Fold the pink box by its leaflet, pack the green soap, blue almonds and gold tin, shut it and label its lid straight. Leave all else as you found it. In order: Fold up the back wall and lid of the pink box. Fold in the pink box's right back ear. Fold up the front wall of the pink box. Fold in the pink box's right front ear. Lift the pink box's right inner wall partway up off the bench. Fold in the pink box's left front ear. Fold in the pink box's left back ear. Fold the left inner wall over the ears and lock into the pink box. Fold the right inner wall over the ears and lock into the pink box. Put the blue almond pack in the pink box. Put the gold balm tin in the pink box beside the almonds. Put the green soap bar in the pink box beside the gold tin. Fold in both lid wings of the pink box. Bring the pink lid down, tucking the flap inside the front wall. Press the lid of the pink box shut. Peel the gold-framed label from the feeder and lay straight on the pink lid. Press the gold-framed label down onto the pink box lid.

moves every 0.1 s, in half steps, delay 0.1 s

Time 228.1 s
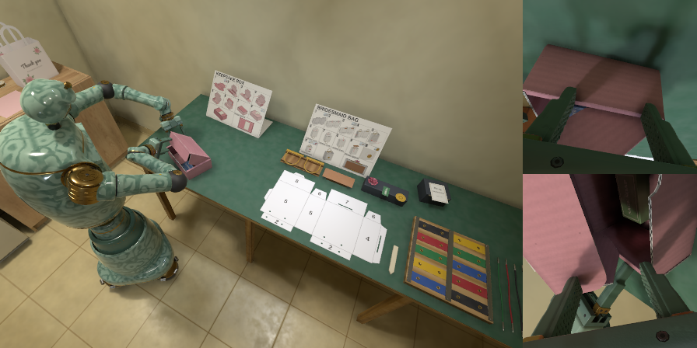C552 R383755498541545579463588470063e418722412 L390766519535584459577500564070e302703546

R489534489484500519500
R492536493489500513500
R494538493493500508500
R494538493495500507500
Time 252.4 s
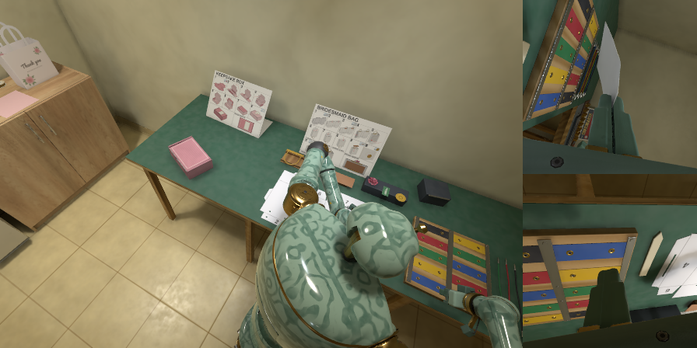C552 R673749311501589545402493517000e647702218 L640738372598516490516402506000e565700440

B455537505
B455537505
B455536505
B455536506
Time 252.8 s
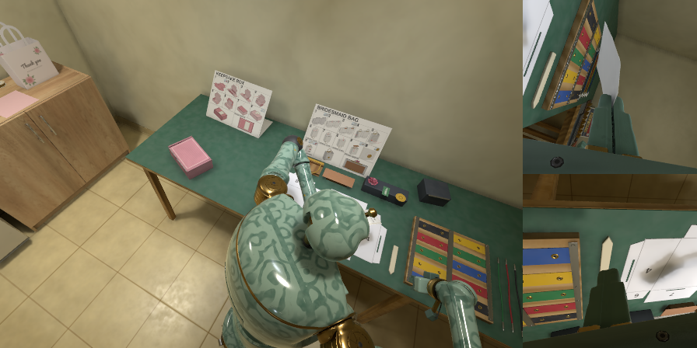C552 R648749322500589545401493515000e624702228 L614738382598516492516402506000e539700449

B456536506
B457535505
B459533505
B460532505
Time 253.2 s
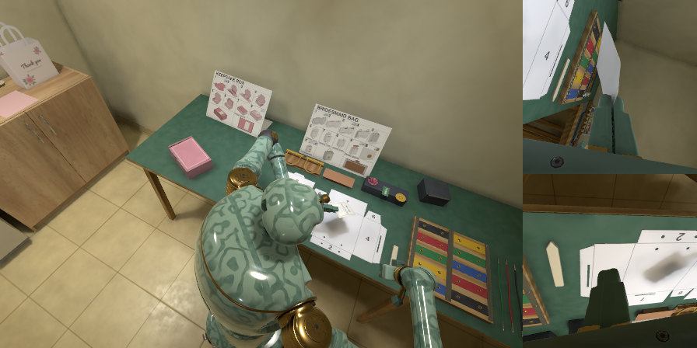C552 R624749332500589545401493514000e602702238 L589738391599516493516402507000e512700457

B462531504
B464530504
B466528504
B469525504
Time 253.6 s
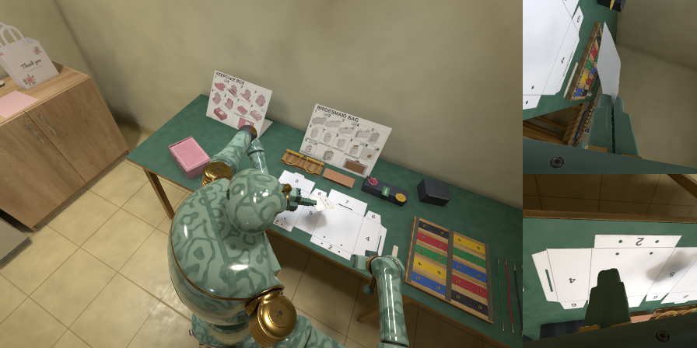C552 R605749338499589545401493512000e582702246 L570738398599516494516402507000e489700463

B472523503
B474521503
B477519503
B481516503
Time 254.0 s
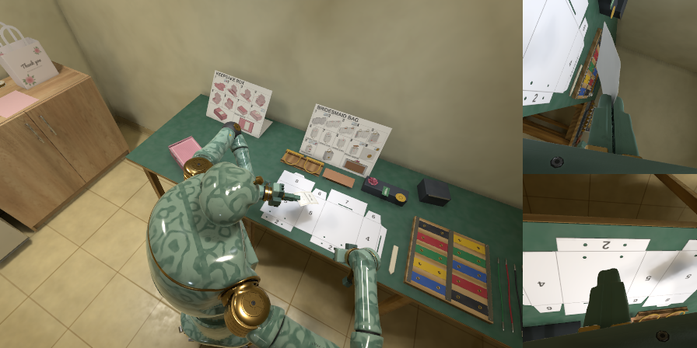C552 R588749345499589545401493511000e567702251 L552738404599516495516402507000e472700468

B484513502
B487510501
B491507501
B495505501
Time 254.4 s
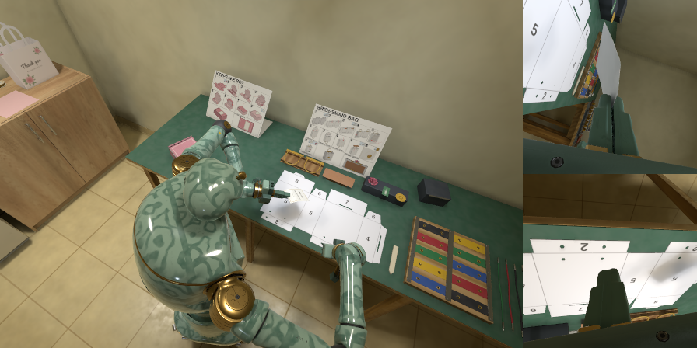C552 R578749349498589545401493511000e558702255 L541738408599516496516402507000e462700471

hold
B498502500
B497505501
B496509502
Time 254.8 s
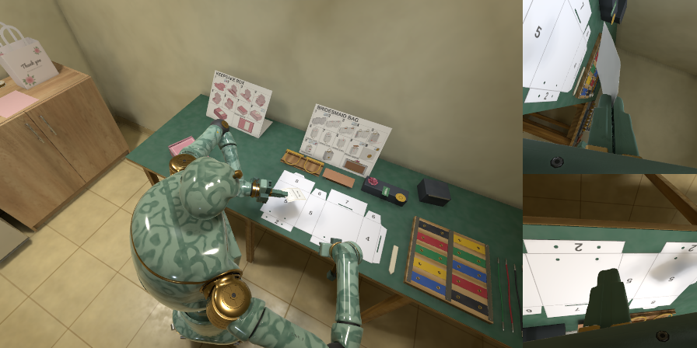C552 R575749350498589545401493510000e556702256 L539738409599516496516402507000e459700471

B494512503
B491516504
B490519504
B488522504
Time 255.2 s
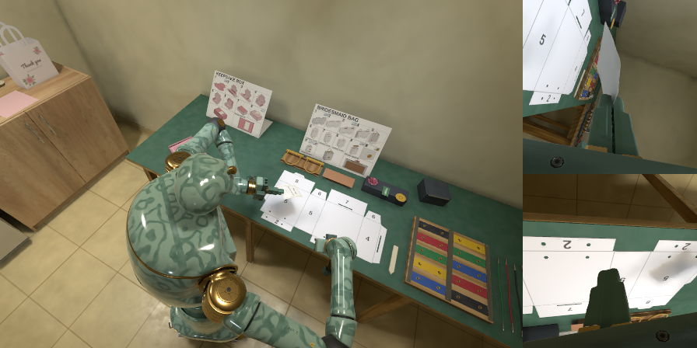C552 R571749355498589545401493509000e552702260 L533738413599516497516402507000e453700475

B486526505
B485529507
B484532507
B482534507
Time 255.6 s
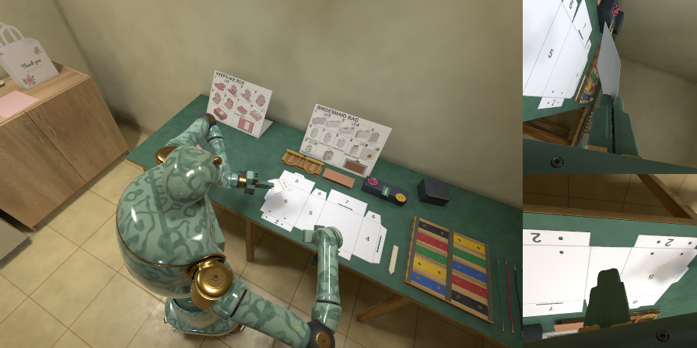C552 R560749364497589545401493508000e543702270 L522738422599516499516402508000e441700483

B480537508
B480539509
B479541509
B477543509
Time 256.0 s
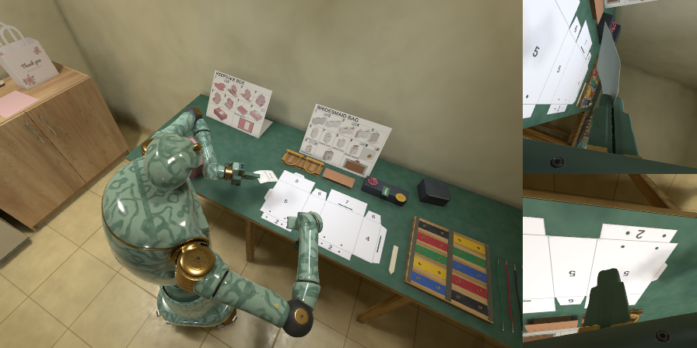C552 R545749378496589545400493505000e530702283 L505738435599516501516402508000e423700494

B476545510
B476546510
B475546510
B475547511
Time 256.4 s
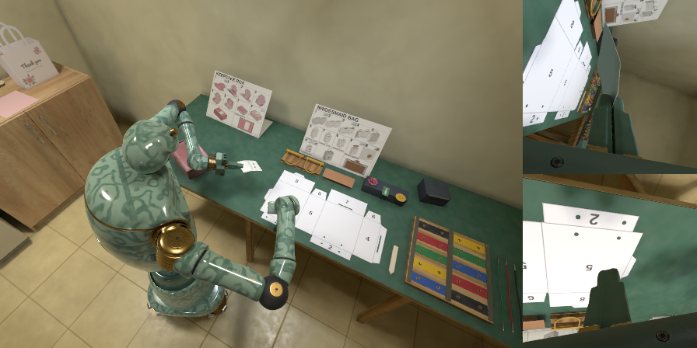C552 R528749393495589545400493503000e514702300 L487738449599516504515402508000e401700507

B475548511
B474549510
B474549510
B475548511
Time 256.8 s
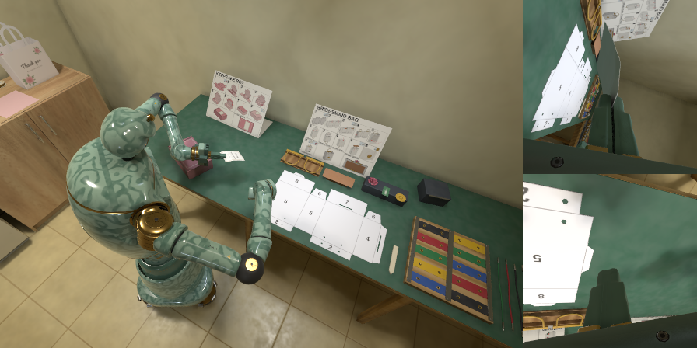C552 R505749413493589545400493499000e496702317 L462738467598516508515402509000e376700520

B475547511
B475547510
B476546510
B477544510
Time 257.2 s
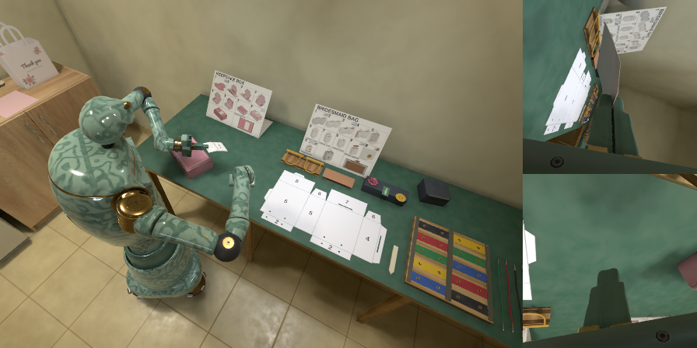C552 R483749429492589545400493496000e478702333 L438738482598516511515402509000e351700533

B478542509
B479540509
B480538508
B481537508
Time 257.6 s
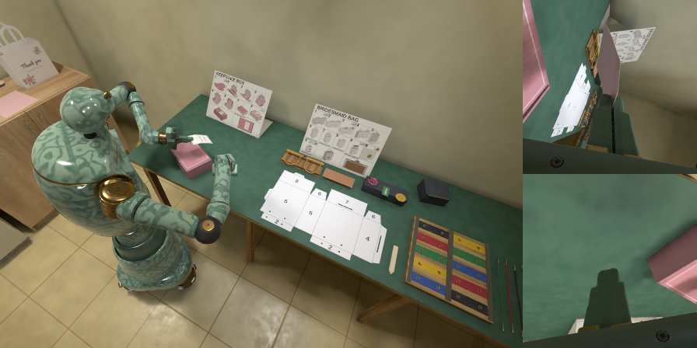C552 R466749442491589544400493493000e461702347 L419738494598516513515402510000e328700543

B482534507
B483531507
B485528506
B487525505
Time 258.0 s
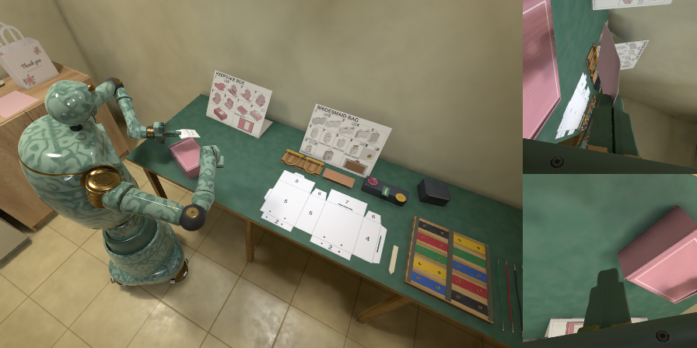C552 R447749455489589544401493491000e447702358 L399738505597516516514402510000e310700551

B489521505
B490518504
B492515503
B494512503
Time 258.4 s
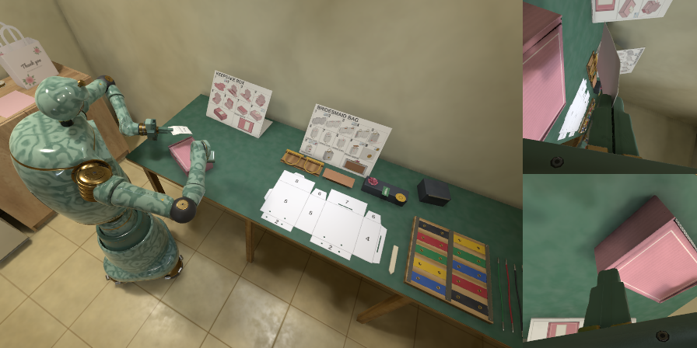C552 R437749461489589544401493489000e438702365 L388738511597516517514402510000e298700556

B496508502
B498504501
hold
hold
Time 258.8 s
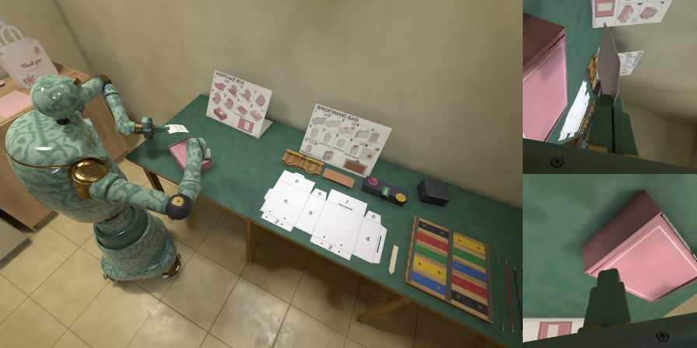C552 R432749464489589544401493489000e434702368 L384738513597516518514402511000e293700557

hold
hold
L508502490
L519506475
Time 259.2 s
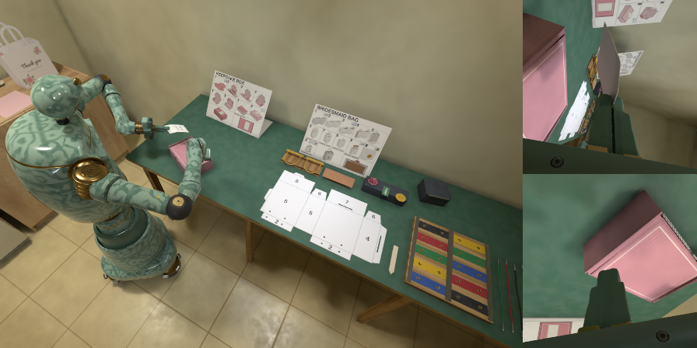C552 R433749464488589544401493489000e434702368 L384738513597516518514402510000e293700557

L534514457
L549520439e584544473
L556522431e593548461
L558524427e587550452
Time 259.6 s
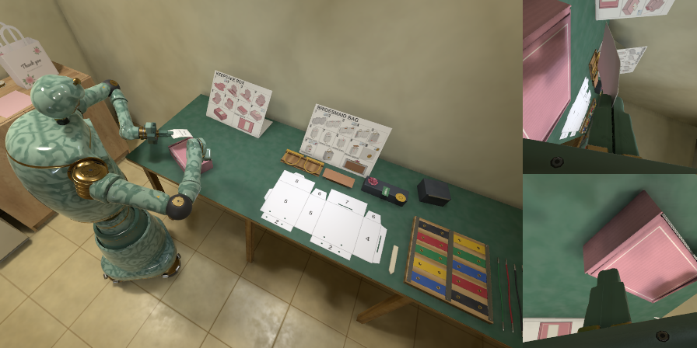C552 R433749464489589544401493489000e434702368 L392741505597516518514402510000e306707554

L551530429e576550448
L544534435e562546450
L529530453e541534462
L516520472
